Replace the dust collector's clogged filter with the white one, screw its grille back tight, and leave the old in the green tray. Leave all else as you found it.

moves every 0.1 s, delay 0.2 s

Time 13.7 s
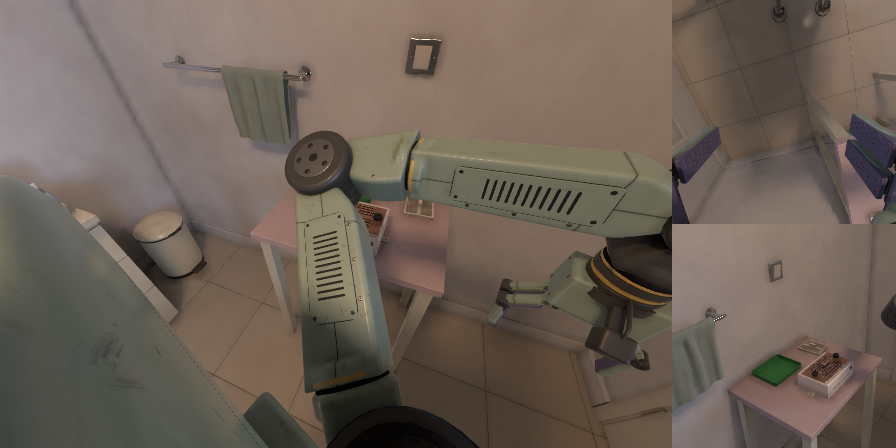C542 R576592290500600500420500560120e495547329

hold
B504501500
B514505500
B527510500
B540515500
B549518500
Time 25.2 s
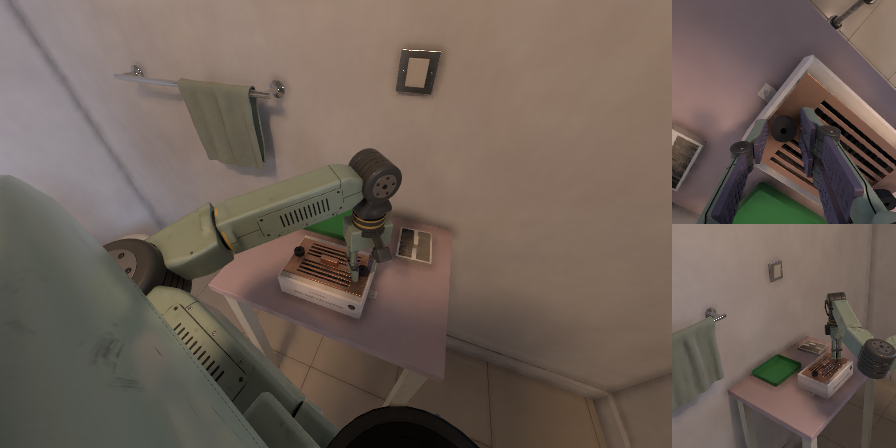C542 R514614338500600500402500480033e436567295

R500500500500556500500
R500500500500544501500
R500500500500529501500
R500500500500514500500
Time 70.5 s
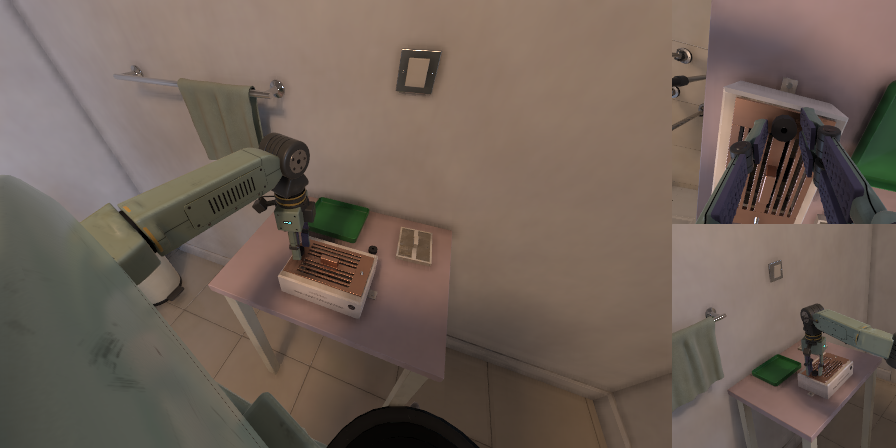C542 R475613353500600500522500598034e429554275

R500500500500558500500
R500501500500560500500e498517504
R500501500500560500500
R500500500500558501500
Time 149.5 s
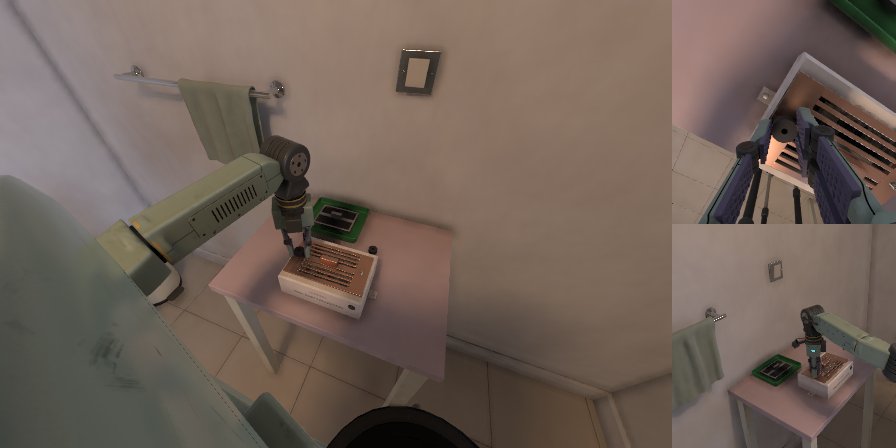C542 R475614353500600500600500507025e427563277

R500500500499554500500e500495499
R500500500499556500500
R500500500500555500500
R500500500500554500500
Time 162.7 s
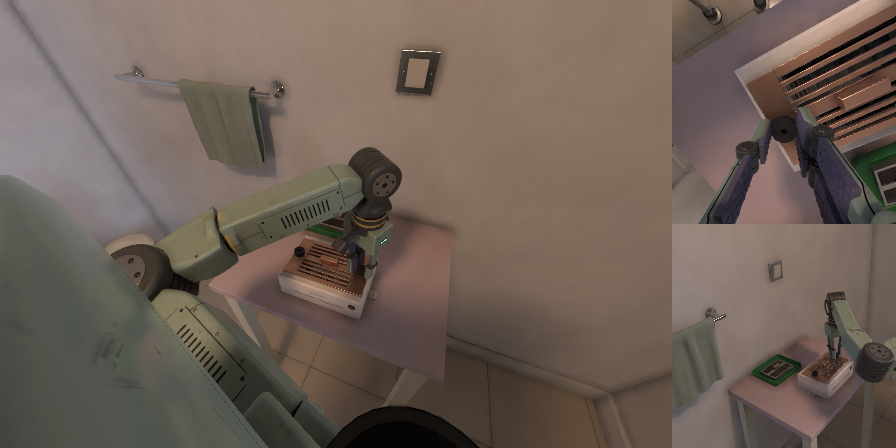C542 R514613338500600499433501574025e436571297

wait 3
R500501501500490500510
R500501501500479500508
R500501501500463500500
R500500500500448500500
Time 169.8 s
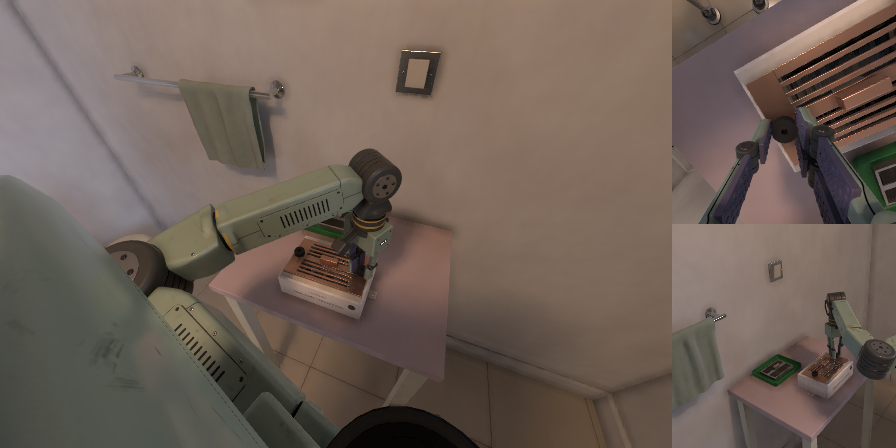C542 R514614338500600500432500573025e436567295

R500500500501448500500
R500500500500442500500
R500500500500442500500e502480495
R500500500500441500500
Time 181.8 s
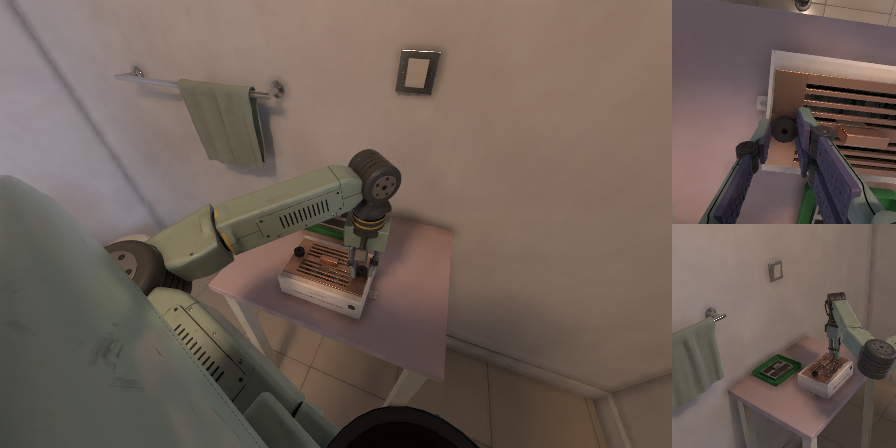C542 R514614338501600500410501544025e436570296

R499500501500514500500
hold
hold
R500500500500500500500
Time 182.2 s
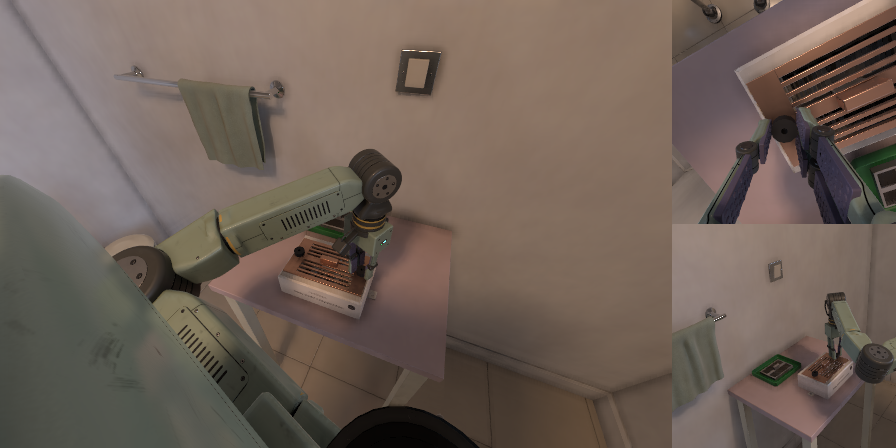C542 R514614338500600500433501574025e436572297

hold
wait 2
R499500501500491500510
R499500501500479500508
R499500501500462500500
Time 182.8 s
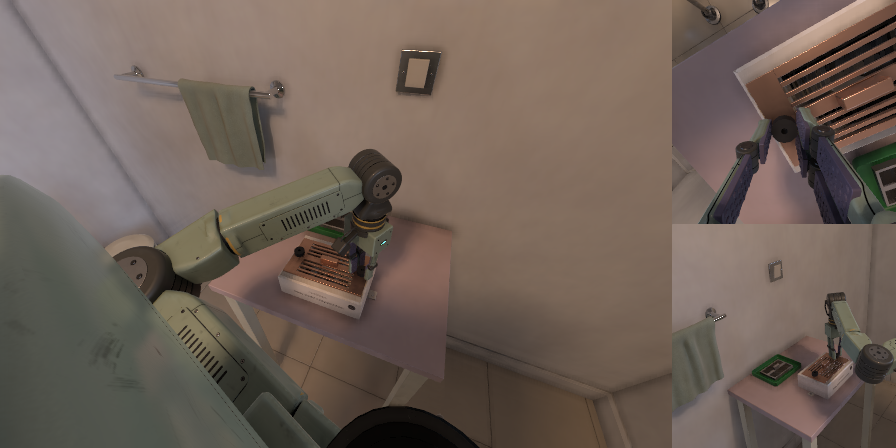C542 R514614338500600500432500573025e436572297

R499500501500449500500
R499500501500442500500
R500500500500441500500
R500500500500441500500
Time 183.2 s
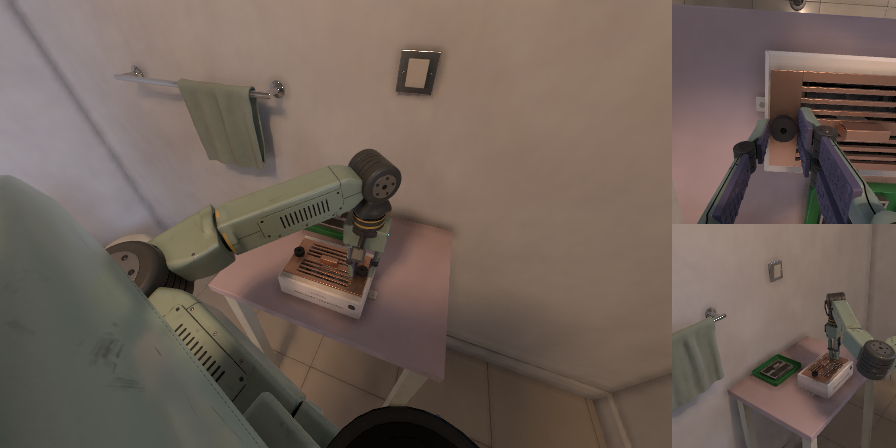C542 R514614339500600500402500520032e436568296

R500500500500442500500
R500500500500441500500
R500500500500441500500
R500500500500441500500
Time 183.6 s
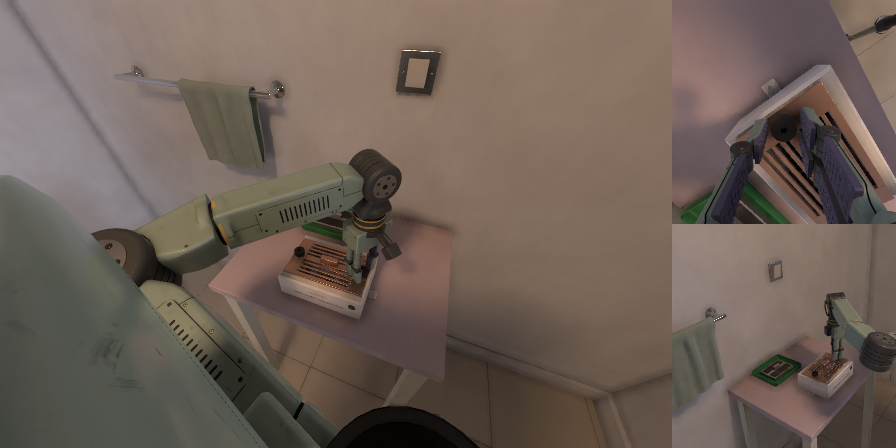C542 R514614339500600500423500436033e436561294

R500500500501440500500e503476492
R500500500501441500500
R500499499500442499500e500495497
R500500500500442499500e499502500
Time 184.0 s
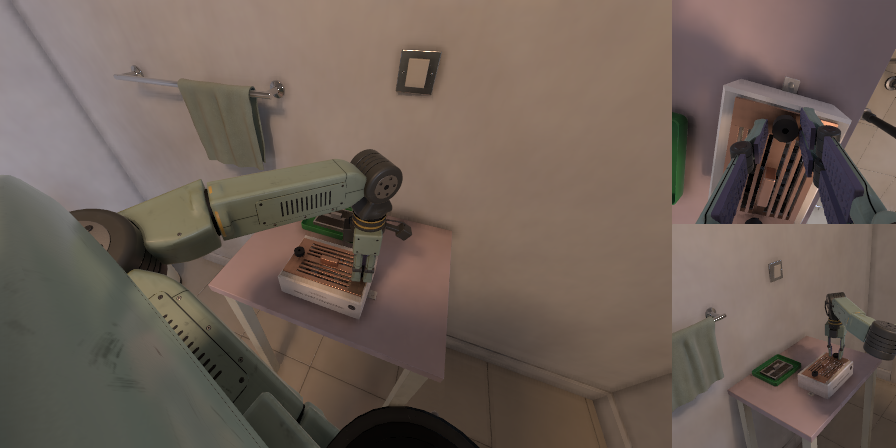C542 R514614339499600500503500400033e437551291

R500500500500440500500e499505502
R500500500500441500500
R500500500500442500500e500501500
R500500500500441500500e500500500
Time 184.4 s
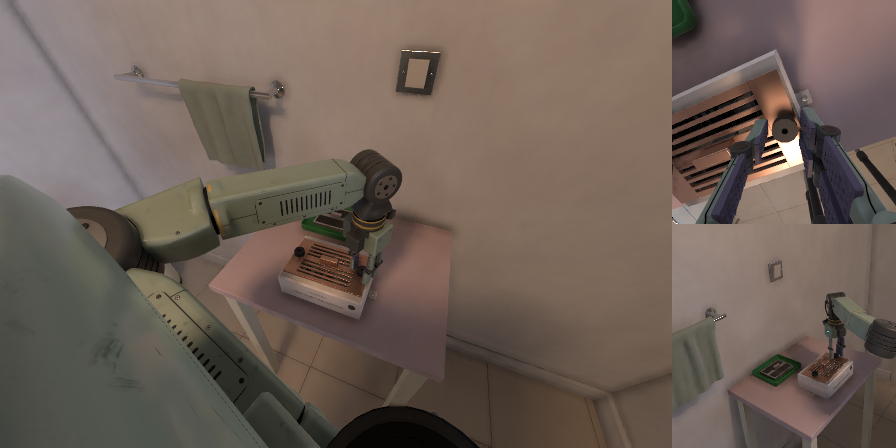C542 R514614338500600500579500439033e437550291

R500500500500441500500e499504501
R500500500500441500500e500499500
R500500500500442500500e501499500
R500500500500442500500e501499500
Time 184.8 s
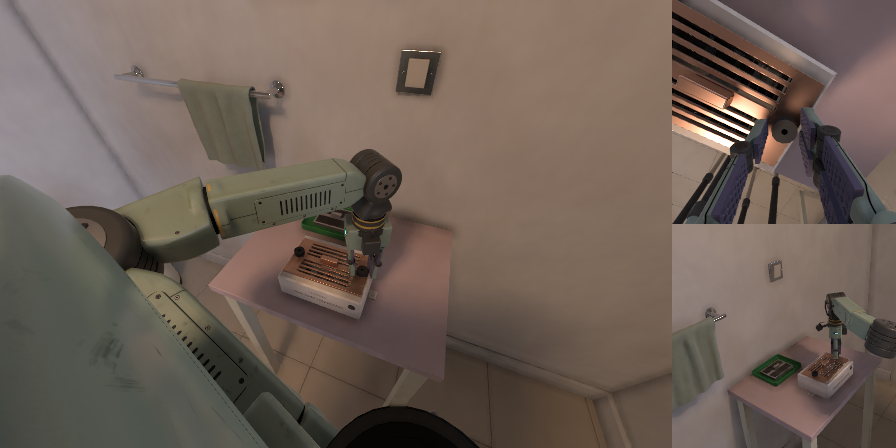C542 R514614339500600500597500524033e437550290

R500500500500441500500e500502501
R500500500500440500500e500501501
R500500500500443500500
R500500500500456500500
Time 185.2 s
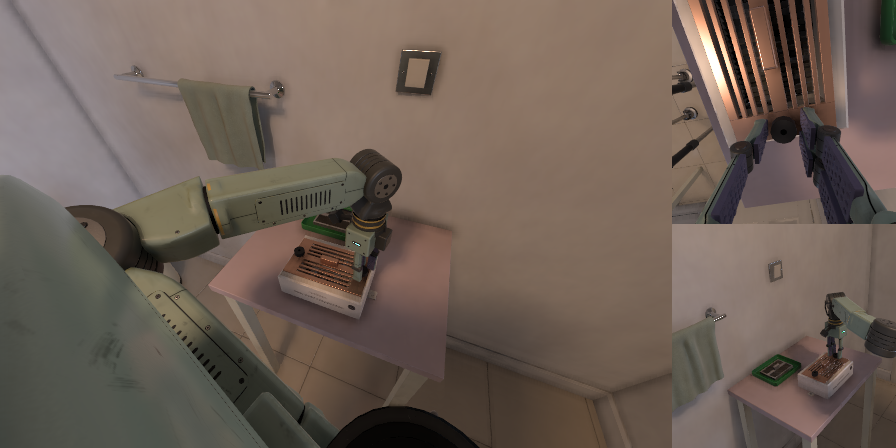C542 R514614339500600500532500595033e438550290

R500500500500472500500
R500500500500486500500
hold
hold
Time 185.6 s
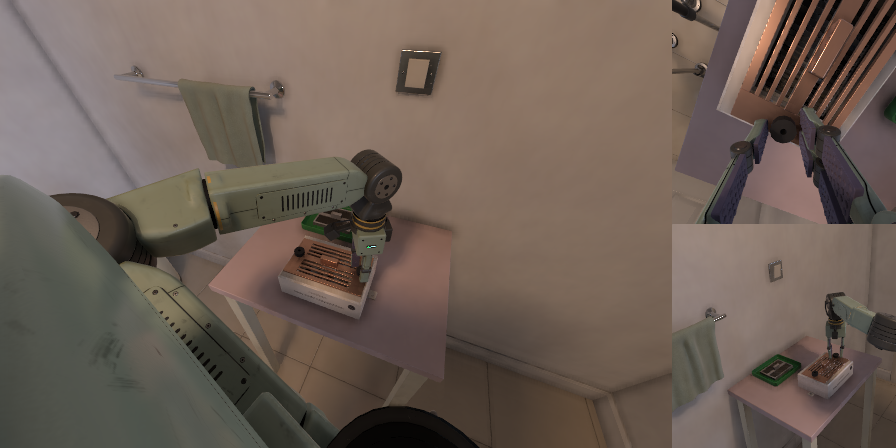C542 R514614339500600500486500599033e439545289

R500500500500509500487
R500500500500520500500e497511503
R500500500500535500500
R500500500500548500500
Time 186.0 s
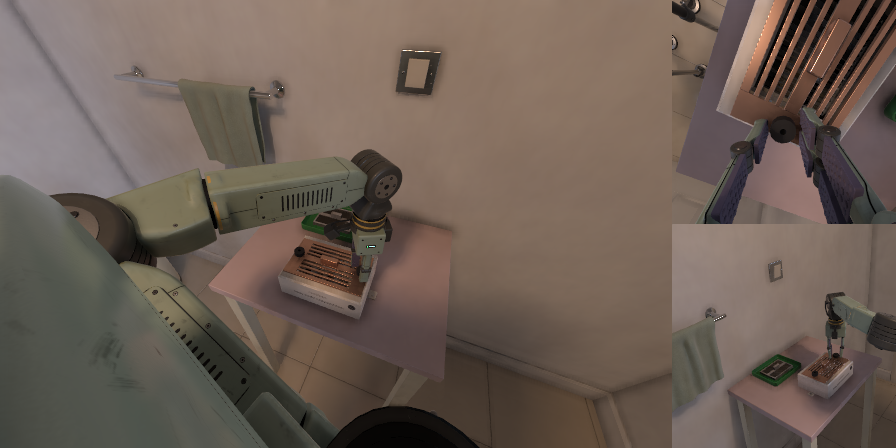C542 R514614339500600500494500600032e439545289

R500500501500553500500
R500500501500554500500
R500500501500555500494e497521506
R500500501500555500500
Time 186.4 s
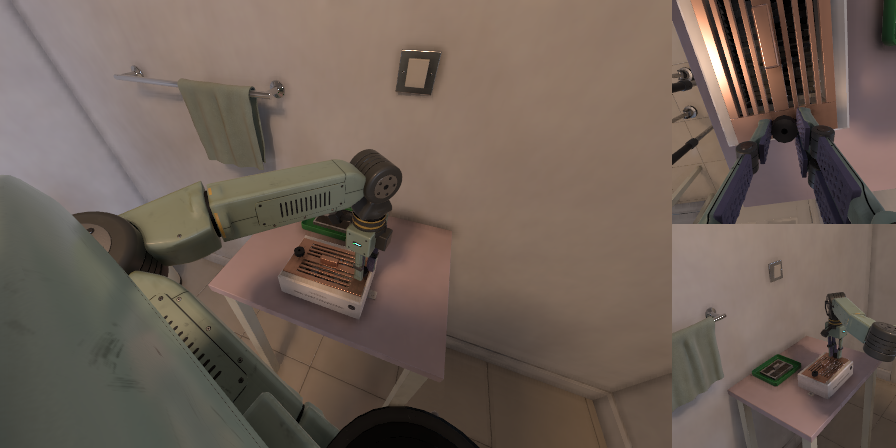C542 R514614338500600500568500574025e437554292

R500500501500554500500
R500500501500555500500
R500500501500556500500
R500500501500555500500
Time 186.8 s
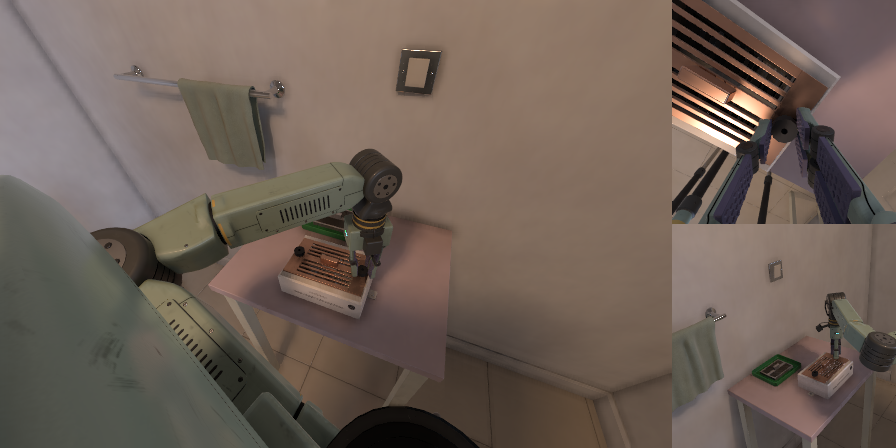C542 R514614338500600500600500500025e436562294

R500500501500555500500e500506502
R500500500500554500500e499499499
R500500500500554500500
R500500500500554500500e500501500
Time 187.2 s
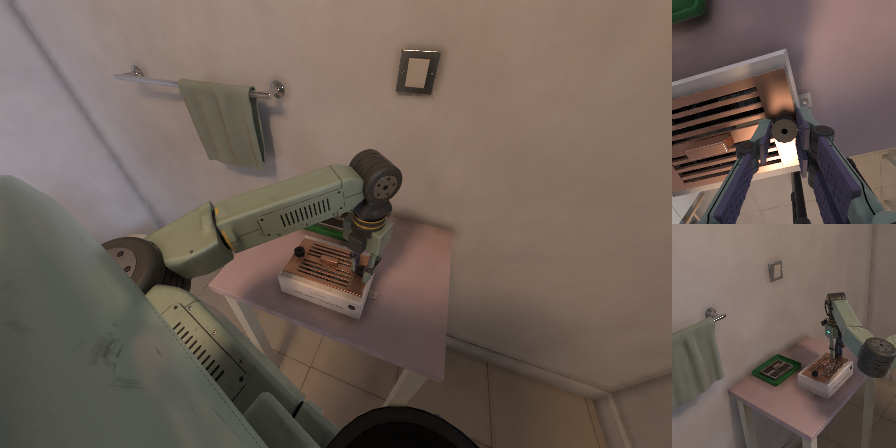C542 R514614338500600500575500433025e436566295

R500500500500554500500e499496498
R500500500500554500500
R500500500500555500500e500505501
R500500500500556500500e501494499
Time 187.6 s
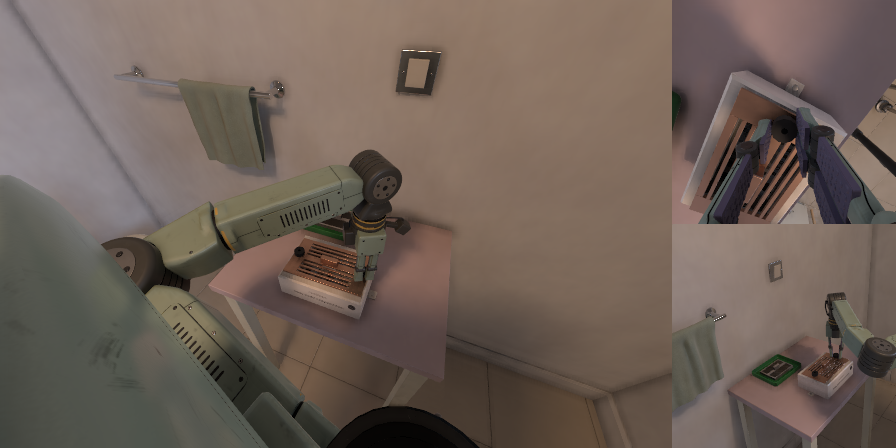C542 R514614339500600500503500400025e436566295

R500500500500554500500
R500500500500488500500e500504501
hold
hold
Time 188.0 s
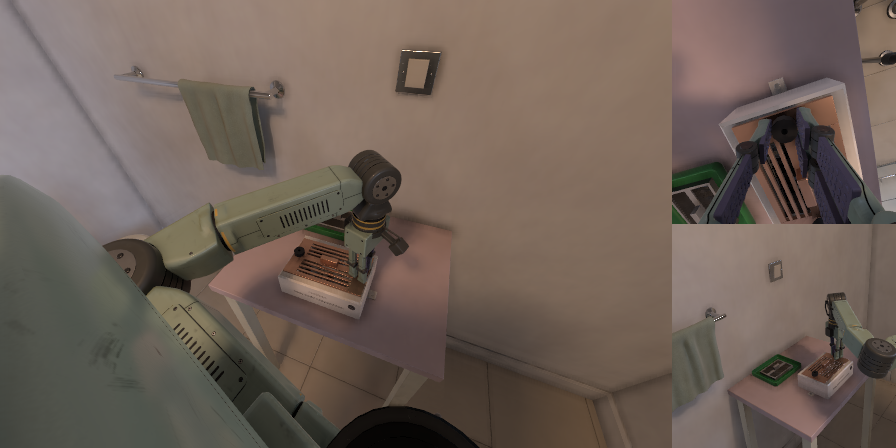C542 R514614338500600500448500415025e436567295

hold
hold
R500500500500511500492
R500500500500522500500
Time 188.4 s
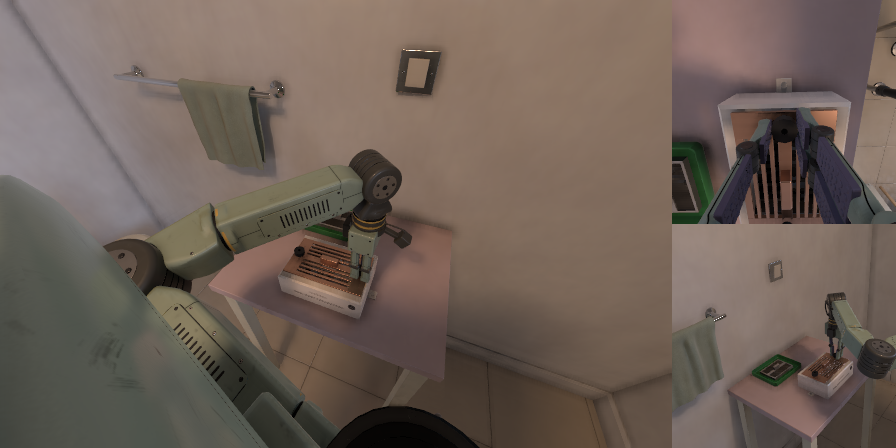C542 R514614338500600500462500408025e436567295

R500500500500523500500e500500500
R500500500500520500500e501486497
R500500500500516500500
R500500500500511500500
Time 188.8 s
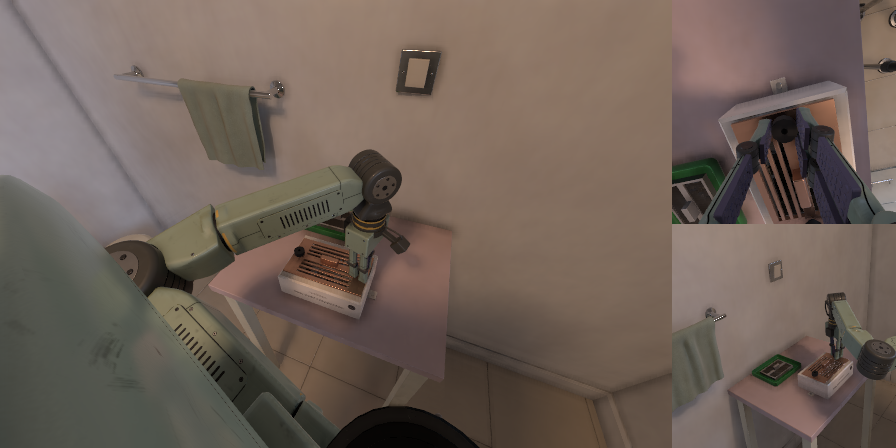C542 R514614338500600500439500421025e436568295

R500500500500506500500
hold
hold
R500500500500501500515
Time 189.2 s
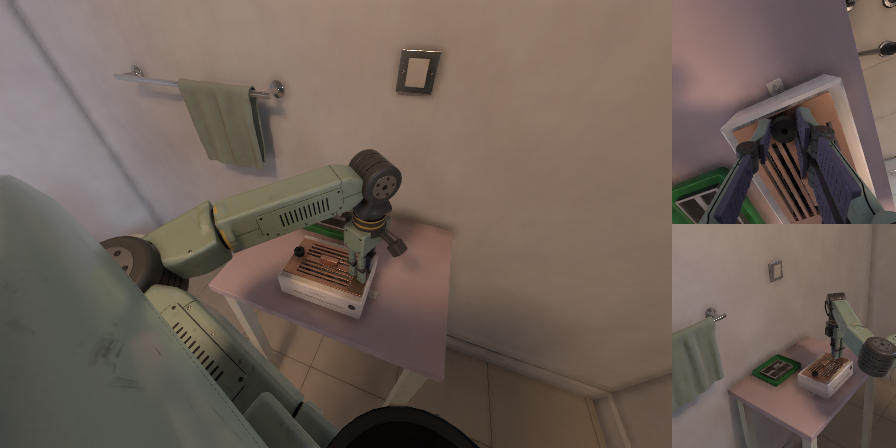C542 R514614338501600500429500429025e436565295

hold
hold
hold
hold
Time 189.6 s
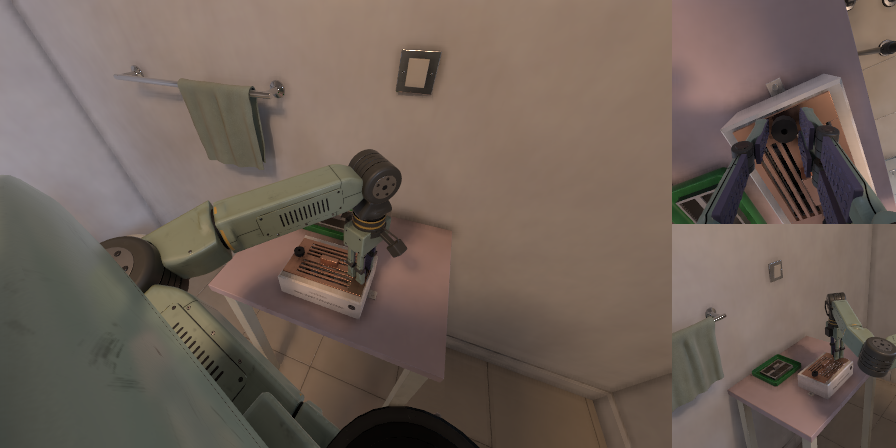C542 R514614338501600500429500430039e436565295

hold
R500488500500500500520
R499474498
R498463490e500475491
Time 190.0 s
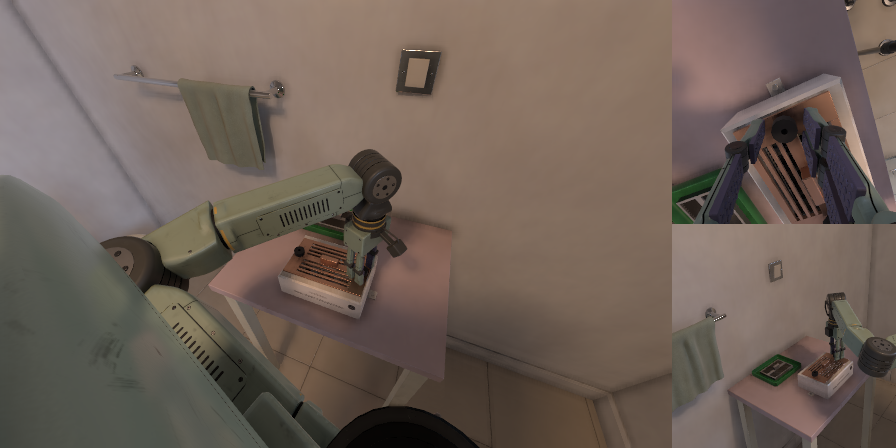C542 R514614338501600500429500430040e436565295

R497458482e499461481
R496461479e499465479
R496467479
R497479483
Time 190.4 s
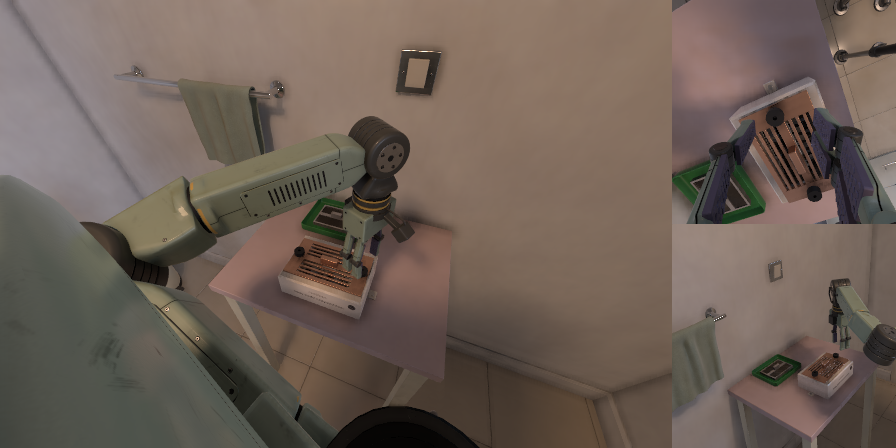C542 R513596332500600501429501430060e436551288

R498489487499500501500
R499497493
hold
hold
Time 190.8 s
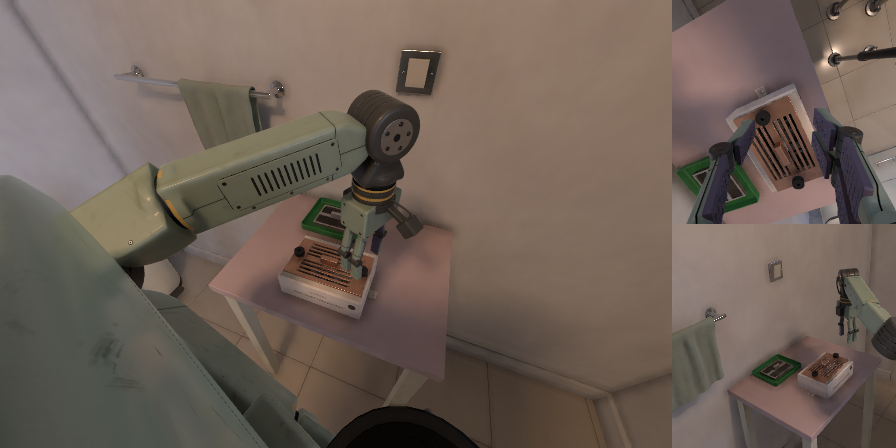C542 R512589326500600500429500430060e435548285

R500500500
hold
hold
hold
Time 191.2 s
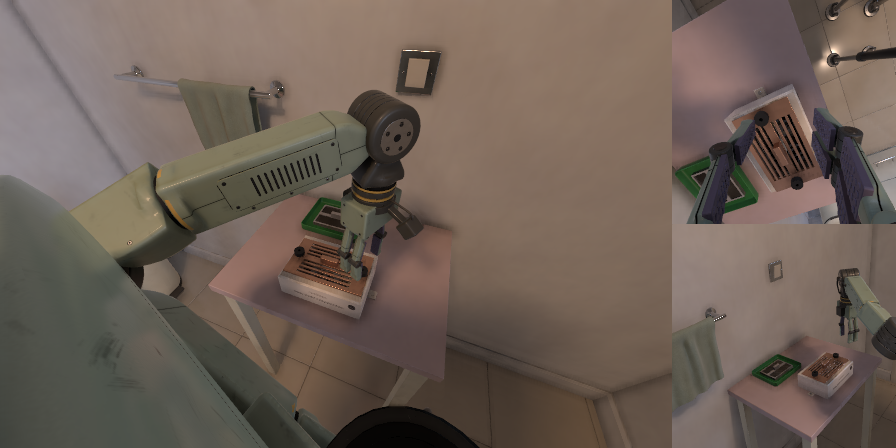C542 R512589326500600500429500430060e435548284

hold
hold
hold
hold
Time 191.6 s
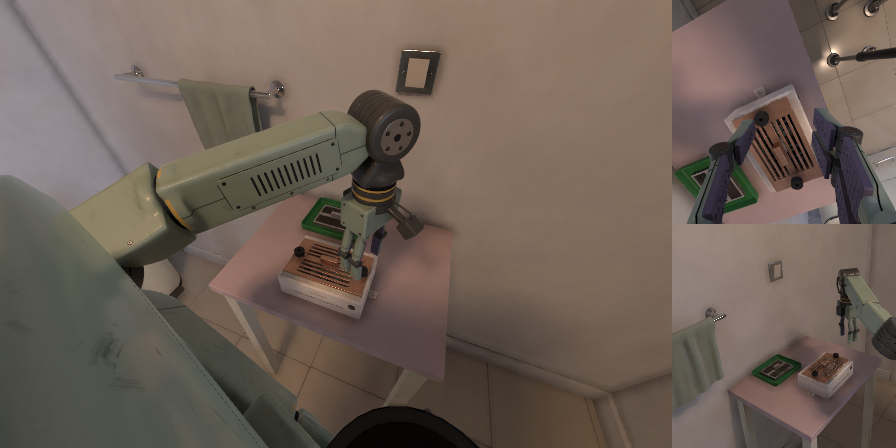C542 R512589326500600500429500430060e435548284

done
